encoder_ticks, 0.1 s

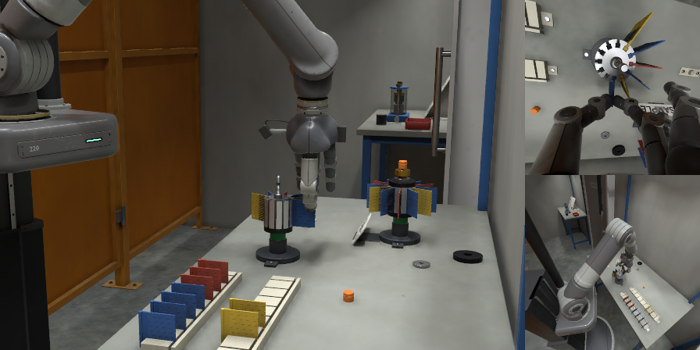R joints -25 40 22 103 -22 45 -79, 446 398 985, -7 11 -99, -46 88 13, 0, tips 0 -11 175, 30 94 176, 0 9 177, -30 96 176. Torso joints 871. Base. Camera 1180 -692 1296, -61 77 -20, 79 62 0
1768,2501,2303,3221,1794,2557,1146,0,0,-11,175,30,94,176,0,9,177,-30,96,176,871,0,0,2048

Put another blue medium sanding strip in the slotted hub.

1772,2517,2329,3203,1760,2587,1061,0,0,6,167,30,94,176,0,-18,163,-30,96,176,871,0,0,2048
